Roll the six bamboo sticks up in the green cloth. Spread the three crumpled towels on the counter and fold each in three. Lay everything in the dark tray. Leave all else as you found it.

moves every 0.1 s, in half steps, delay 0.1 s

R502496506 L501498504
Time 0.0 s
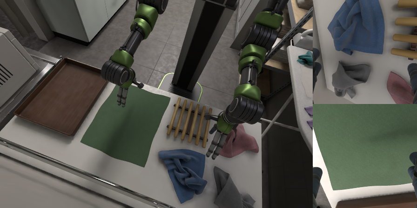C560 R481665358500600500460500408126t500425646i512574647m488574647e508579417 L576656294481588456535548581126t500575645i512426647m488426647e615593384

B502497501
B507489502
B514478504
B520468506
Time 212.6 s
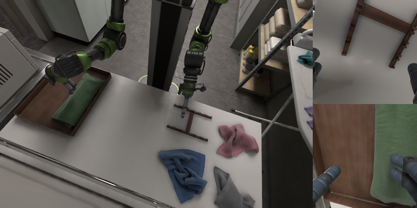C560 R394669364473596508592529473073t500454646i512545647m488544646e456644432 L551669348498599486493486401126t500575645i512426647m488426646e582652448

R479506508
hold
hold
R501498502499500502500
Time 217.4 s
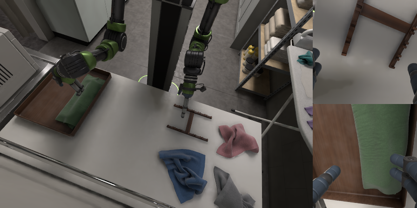C560 R411662358480598506593521468074t500454646i512545647m488545647e460642427 L551669348498599486493486401126t500575645i512426647m488426646e582652448

hold
B500501500
B500508500
B501523500
L504500501500500500500 B501538500
B501550500
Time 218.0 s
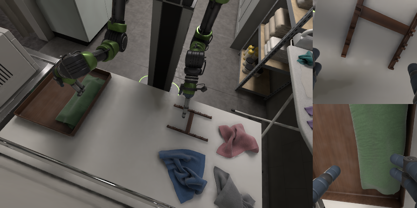C560 R417662356481598506593520468074t500454646i512545647m488545647e468642424 L557669346499599485493485401126t500575645i512426647m488426646e589652445

B501556500
L506500500 B501556500
B501548500
B501536500
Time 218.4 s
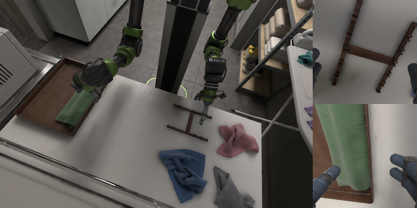C560 R441661347480598507592521468074t500454646i512545647m488545647e489642416 L582670337498599486494486401126t500575645i512426647m488426646e611652437

B500521500
hold
hold
hold
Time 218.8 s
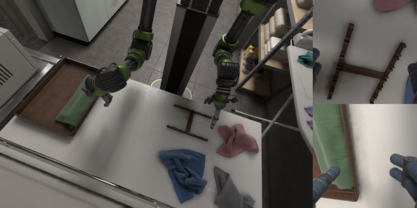C560 R445661345480598506593521468074t500454646i512545647m488545647e494642414 L586670336498599486493486401126t500575645i512426647m488426646e616652435

hold
hold
hold
hold
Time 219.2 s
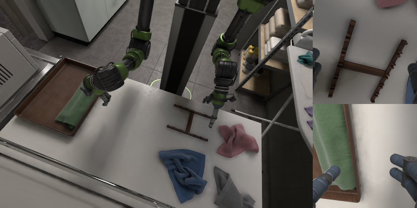C560 R445662346480598506593521468074t500454646i512545647m488545647e494642414 L585669336498599486493486401126t500575645i512426647m488426646e616652435

hold
hold
R506498498500496500500t500503500i500497500m500497500 L497498495t500496500i500504500m500504500
R516496492499490498500t500511500i500488500m500488500 L498498484t500488500i500512500m500512500
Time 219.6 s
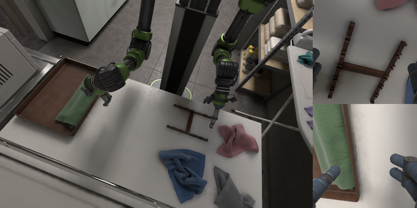C560 R445662345480598506593521469074t500454646i512545647m488545647e494642414 L585669336498599486493486401126t500575645i512427647m488427646e616652435

R532494481499480498500t500512500 L496496468502500499500t500488500m500512500
R545494474499472496500t500512500i500488500m500488500 L494496454504502499500t500489500i500511500m500512500
R557494466499464496500t500503500i500498500m500498500 L489496443504502499500t500489500i500511500m500512500
R564494460498458494500t500507498i500494499m500494499 L487496435504502499500t500489500i500511500m500512500
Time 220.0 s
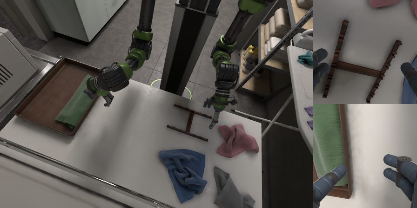C560 R451661342481598504596519480050t500466646i512534647m488533647e497642414 L584669330499599487493487401105t500562646i512439647m488440647e612653426

R567496457498456494500t500502500i500499500m500498500 L488496433504500499500t500489500i500511500m500512500
R569496457498454494500t500507498i500495499m500494499 L489496435504500499500t500489500i500511500m500512500
R571496454500454494500t500500501i500499500m500499500 L490498439504502499500t500489500i500511500m500512500
R571496454500454494500 L489498441504502499500t500489500i500511500m500512500
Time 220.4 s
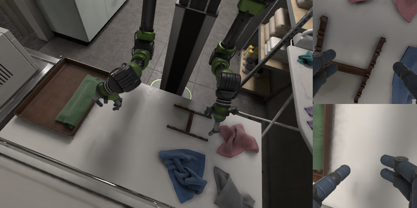C560 R464660333485599498598515510041t500471645i512530646m488529646e500643414 L582669316499600490492490401075t500547646i512454647m488456647e608653413

R570498453501456496500 L490498445504502499500t500489500i500511500m500512500
R572498450501456496500 L490498447504500499500t500488500i500512500m500511500
R572500450500456494500 L491498451504500501500t500490500i500511500m500505500
R570500451502456493500 L490500453504500501500t500495500i500505500m500505500
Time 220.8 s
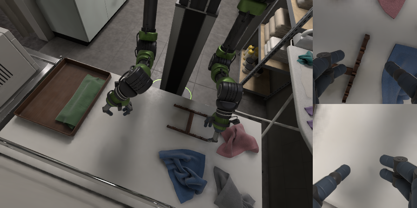C560 R475660325488599496593513534043t500469646i512530646m488530646e504641412 L580669308500600493491493401052t500535646i512465647m488468647e605651403

R566502452502456493500 L491502459504502501500m500502500
R563502450503456495500 L492502461504502499500t500495499i500504499m500506499
R561504451503454495500 L493504465504502499500t500499500i500501500m500501500
R561506451503454495500 L493504467504500499500t500494499i500505499m500504499
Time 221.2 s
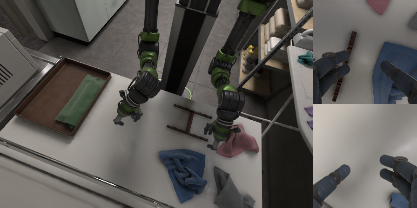C560 R489661314493600496579508561044t500469646i512530646m488530646e506639408 L579669299500600497491497401041t500530645i512471647m488472646e602649395

R560510453503456495500 L494506469504500499500t500501500i500501500m500499500
R560510451503456495500 L494508469504500499500
R560512451505456495500 L494510469504502499500t500502500i500499500
R561512451505456495500 L492510471
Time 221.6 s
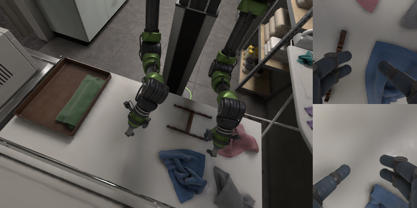C560 R498663306496600497563505578044t500469646i512530646m488530646e508636403 L578671294500600499490499400040t500530645i512472646m488472646e601647389

R563514450503456495500 L492512471502500501500
R567516449503456495500 L492514471502500501500
R573520446503454497500 L492516471
R576526445503456497500 L492518471
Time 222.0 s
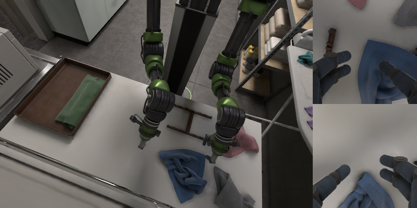C560 R510666297499600499539501592044t500469646i512530646m488530646e511631396 L576674288500600501490501401041t500530645i512471646m488472646e600645384

R575534447503460497500 L493524473
R570540453501464498500 L494526477500500500500
R555538465501474498500 L493524483
R538528478499482498500 L496518491
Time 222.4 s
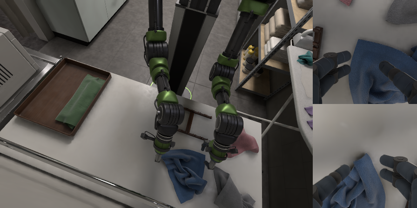C560 R524673287500600502514498599044t500469646i512530646m488530646e515624389 L575679283500600502490502401041t500530645i512471646m488472646e599643381

R518514491
hold
hold
R499498502
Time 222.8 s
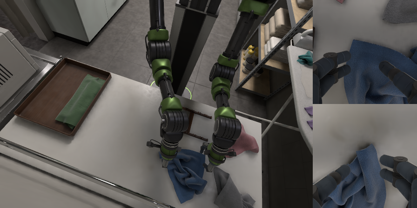C560 R527675285500600502510498599044t500469646i512530646m488530646e516622388 L575680282500600502490502401041t500530645i512471646m488472646e599643380

hold
hold
R501502502498498501500 L499500502
R503506503496496501500 L498504501
R508514506492492500500 L498510501
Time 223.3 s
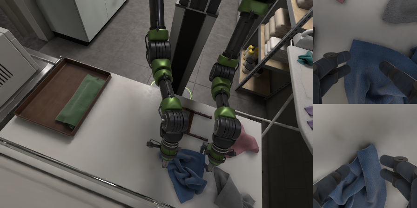C560 R527676285500600501509499600044t500469646i512530646m488530646e516622388 L575680282500600502490502401041t500530645i512471646m488472646e599643380

R512522507488488501500 L498516501
R515536509486486502500 L498524499
R517544508486486502500 L498532499
R512548507 L498536501
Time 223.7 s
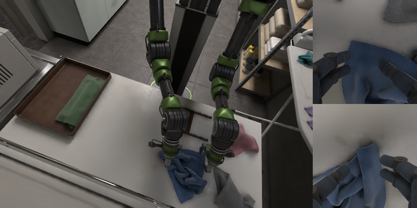C560 R530682286499600493501507600044t500469646i512530646m488530646e516627393 L574685281500600502490502401041t500530645i512471646m488472646e599643380

R505544505 L501532502
R501534504498498499500 L501524502
R499522504 L501514502
R499510504 L499506502
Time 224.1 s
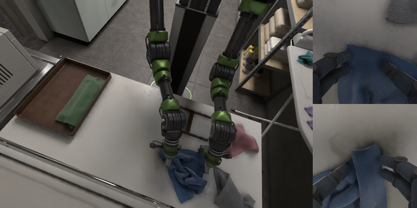C560 R530688286500600491500509600044t500469646i512530646m488530646e516628394 L575690281500600502490502401041t500530645i512471646m488472646e599644381

hold
hold
R501498502502500499500t500505499i500497500m500496500 Lt500497500i500504500m500503500
Ri500496500 Lt500496500m500504500
R498496501504500501500t500506499m500496500 Li500505500
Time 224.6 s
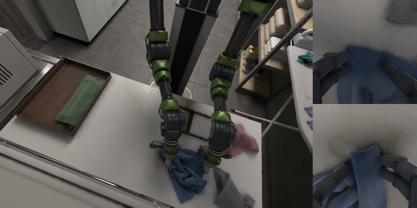C560 R530689286500600492500508600038t500472645i512528646m488527646e516628394 L575690281500600502490501401038t500528645i512473646m488473646e599644381

R499496502504500501500t500504500i500496500m500496500 Lt500496500i500504500m500504500
R498496501504500501500t500504500i500496500m500496500 Lt500496500i500504500m500504500
R499496502504500499500t500504500i500496500m500496500 Lt500496500i500504500m500504500
R499496502504500499500t500504500i500496500m500496500 Lt500496500i500504500m500504500
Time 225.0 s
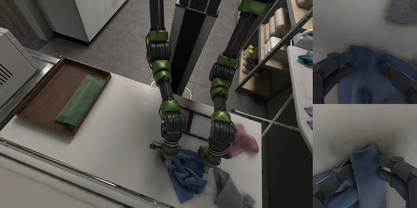C560 R530688286500600495499505600029t500477645i512524646m488523646e516626392 L575690281500600501490501401029t500524645i512478646m488477646e599644381

R499496502506500498500t500504500i500496500m500496500 Lt500496500i500504500m500504500
R499496502506500500500t500504500i500496500m500496500 Lt500496500i500504500m500504500
Rt500504500i500496500m500496500 Lt500496500i500504500m500504500
R501496502504500501500t500504500i500496500m500496500 Lt500496500i500504500m500504500
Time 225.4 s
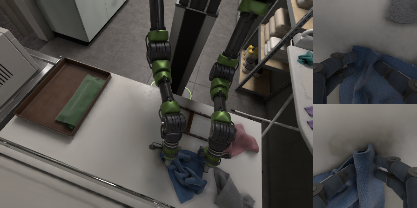C560 R530688286500600498500502600020t500482645i512520646m488519646e517625390 L575690281500600502490501401021t500520645i512482646m488481646e599644381

Rt500504500i500496500m500496500 Lt500496500i500504500m500504500
Rt500504500i500496500m500496500 Lt500496500i500504500m500504500
R499496502502500499500t500504500i500496500m500495500 Lt500496500i500504500m500504500
Rt500504500i500496500m500495500 Lt500496500i500504500m500504500
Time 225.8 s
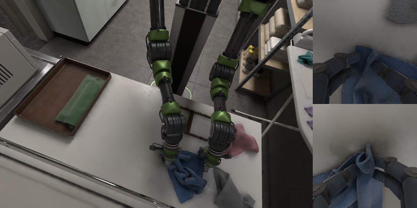C560 R530688286500600500500500600013t500486645i512516646m488515647e517624389 L575690281500600502490502401013t500516645i512486646m488486646e599644381

R499498502t500504500i500496500m500495500 Lt500496500i500504500m500504500
Rt500504500i500496500m500495500 Lt500496500i500505500m500504500
Rt500505500i500496500m500494500 Lt500496500i500505500m500504500
Rt500505500i500495500m500494500 Lt500495500i500505500m500504500
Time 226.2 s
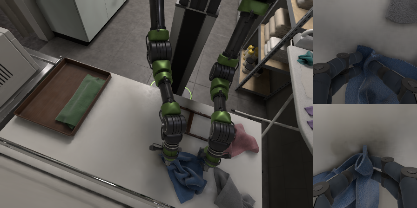C560 R530688286500600500500500600007t500488646i512512647m488512647e517623389 L574689281500600501490501401007t500513646i512489647m488489646e599644381

Rt500506499i500495500m500493499 Lt500495500i500506500m500504500
Rt500502499i500494500m500492499 Lt500499499i500506499m500505500
Ri500493499m500496498 Lt500500499i500507499m500506500
Ri500492499 Li500508499m500506499
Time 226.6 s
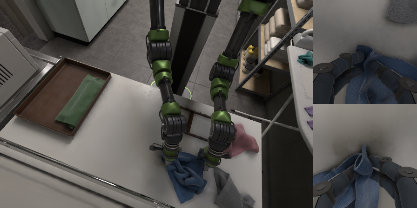C560 R530688286500600500500500600006t500487647i512511648m488510648e517623389 L574689281500600501490501401004t500513646i512492648m488491647e599644381

Ri500492499 Lm500507499
Ri500492499 Li500507499m500507499
Rt500505498i500496498m500496499 Lt500495498i500505497m500504498
Rt500511496i500493496m500492497 Lt500489496i500508496m500507496
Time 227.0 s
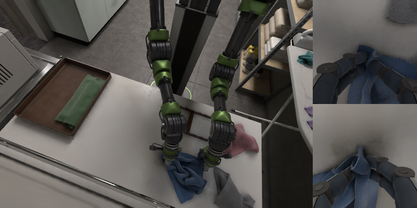C560 R530688286500600500500500600006t500486647i512507648m488510648e517623389 L575689281500600502490502401002t500515646i512495648m488495647e599644381

R499494502t500516493i500489494m500489495 L501498502t500484494i500512494m500510495
R499490502500502500500t500518492i500487493m500487494 L499492502t500484494m500511495
R499484504i500487494 L499484502
R499476504m500488495 L499474502
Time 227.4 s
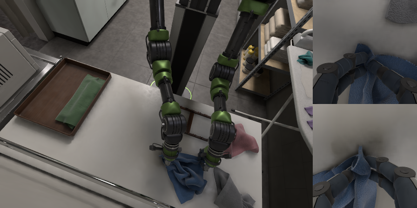C560 R530687286500600500500500600004t500487646i512507647m488509647e517623389 L574689281500600502490502401000t500512645i512496647m488496647e599644381

R498468507498504501500 L498462501
R496460509500506500500 L496452501
R495454512500508500500 L496444499
R495448512500510500500 L494440500
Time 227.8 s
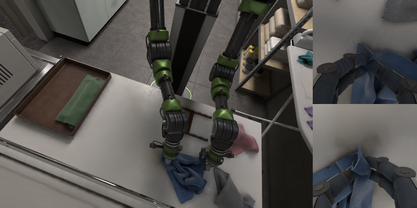C560 R529679287500600500504500600003t500487646i512507647m488509647e517625390 L574680281500600502490502401000t500512646i512496647m488496647e599643380

R493444514500512500500 L494438500
R493442514500512500500 L494438500
R492440517500512500500 L494438500
R494440516500514500500 L491438498498500499500
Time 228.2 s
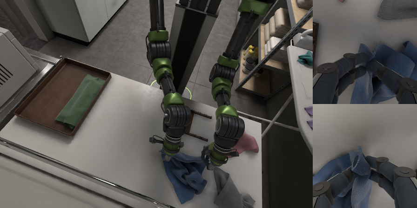C560 R528669289500600500511500599003t500487646i512507647m488509647e517626392 L573669280500600501490501401000t500512646i512496647m488496647e598641377

R492440519500516500500 L489440499
R492442519500516500500t500516493 L489442499
R492446517500514500500 L489446499
R493454514500512500500 L492454500
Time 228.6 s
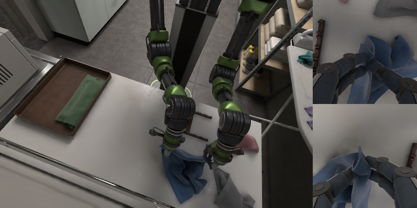C560 R527660292500600500520500598003t500488646i512507647m488509647e517627392 L571660280501600501490501401000t500512646i512496647m488496647e596639373

R495466512500510500500 L494468502498500501500
R496478509 L496478501
L497488503
hold
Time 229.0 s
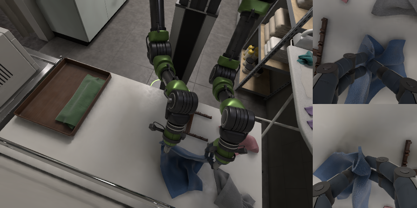C560 R527656293500600500524500597003t500488646i512507647m488509647e517626392 L571656279500600500490500401000t500512646i512496647m488496647e595638372

hold
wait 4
R499496504
hold
hold
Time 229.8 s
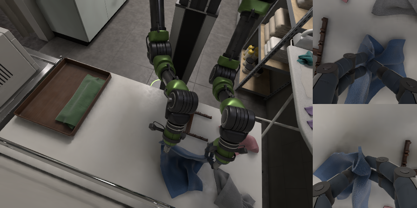C560 R527656293500600500524500597003t500488646i512507647m488509647e517626392 L571656279500600500490500401000t500512646i512496647m488496647e595638372

hold
R499494502500502500500 L499492502
R499486502 L498486501
R497474503500504500500 L496474501
R495464503 L494464502
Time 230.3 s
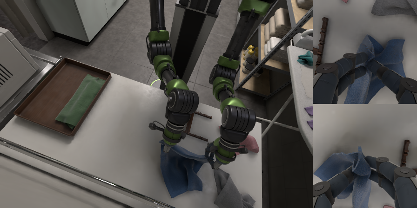C560 R527654293500600500525500597003t500488646i512507647m488509647e517626391 L571654279500600500490500401000t500512646i512496647m488496647e595638371

R490452503500504500500 L490450501500502500500
R486442504500506500500 L485440500
R481430505500506500500 L480430501
R477426506500508500500 L476426502500502500500
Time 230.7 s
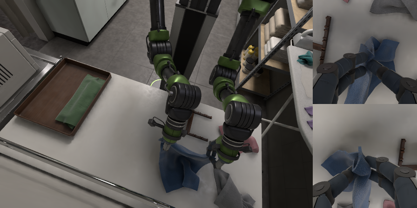C560 R525645293500600500528500596003t500488646i512507647m488509647e517623389 L568645279500600500489500401000t500512646i512496647m488496647e593634367

R470424506500508500500 L469424502
R467426507500508500500 L466424503500504500500
R460426506500508500500 L460428504
R456430507500508500500 L457430503500504500500
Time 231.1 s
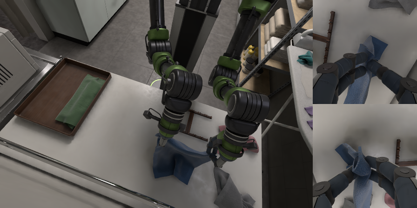C560 R518630294500600500533500595003t500488646i512507647m488509647e515619385 L562630279500600500487500401000t500512646i512496647m488496647e588629361

R453434508500508500500 L452434504500504500500
R447438510500506500500 L446438506500506500500
R440444509500506500500 L440444508
R439448510500506500500 L436448509500506500500
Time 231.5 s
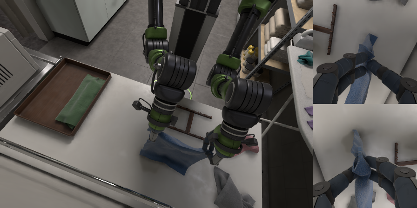C560 R509620295500600500536500593003t500488646i512507647m488509647e512616382 L552620279500600500484500401000t500512646i512496647m488496647e582622357

R435454511502506499500 L434452509500506500500
R432456510500506500500 L431456512500506500500
R428460511500506500500 L429460513500506500500
R426464509 L429464513500506500500
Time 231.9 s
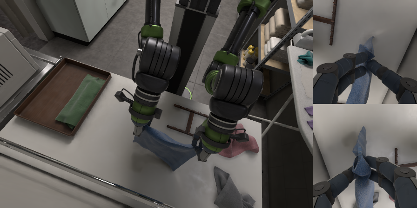C560 R498613296500600500539500592003t500488646i512507647m488509647e506612379 L542614281500600500481500402000t500512645i512495647m488496647e575616355

R426468509500504500500 L426468511500506500500
R424474510500506500500 L424474510
R422480510500508500500 L422480510499504502500
R422484510 L422484510499504502500
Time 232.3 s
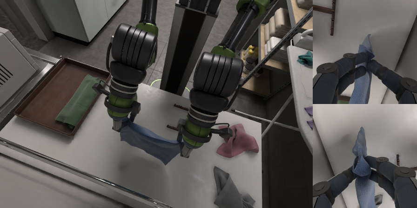C560 R485609297500600500542500591003t500488646i512507647m488509647e499610378 L528609282500600500478500402000t500512645i512495647m488496647e567610354

R422486510501506502500 L422486510498506501500
R422488510501506502500 L422488508
R426490509500508500500 L426490509500504500500
R432492508500506500500 L434492507
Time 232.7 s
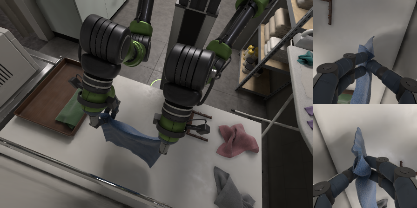C560 R469607299500600500546500589003t500488646i512507647m488509647e491608378 L513607283500600500475500403000t500512645i512495647m488496647e560604355

R444494507498504501500 L444492507
R453494504498504501500 L454496506
R468496504 L468496504
R480496503 L481498505500502500500
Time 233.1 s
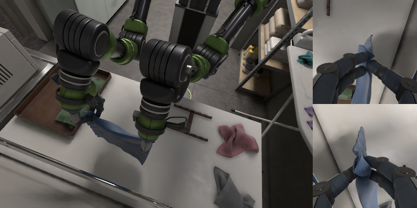C560 R461606299500600500548500588003t500488646i512507647m488509647e486607378 L504606284500600500475500403000t500512645i512495647m488496647e555600356

R492498502 L490498503
hold
L502498501
hold
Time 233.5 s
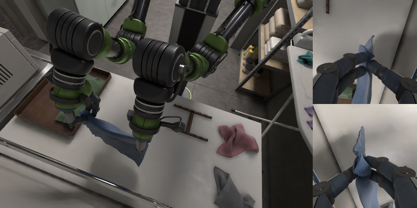C560 R460606299500600500548500588003t500488646i512507647m488509647e485607378 L503606284501600500474500403000t500512645i512495647m488496647e554599356

hold
hold
hold
R505498503 L505498503
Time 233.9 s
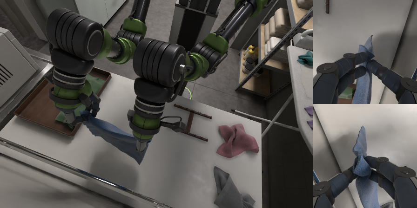C560 R460606299500600500548500588003t500488646i512507647m488509647e485607378 L503606284501600500474500403000t500512645i512495647m488496647e554599356

hold
hold
hold
hold
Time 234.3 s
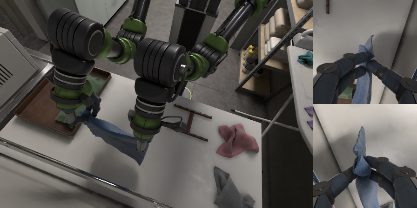C560 R460606299500600500548500588003t500488646i512507647m488509647e486607378 L504606284501600500474500403000t500512645i512495647m488496647e555599356

hold
hold
hold
hold
hold
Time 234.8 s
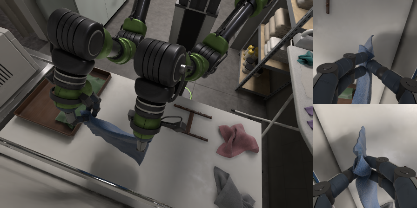C560 R460606299500600500548500588003t500488646i512507647m488509647e486607378 L504606284501600500474500403000t500512645i512495647m488496647e555599356

hold
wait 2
R503506503 L502506501
R503518503 L503518503
R503536503 L503536503
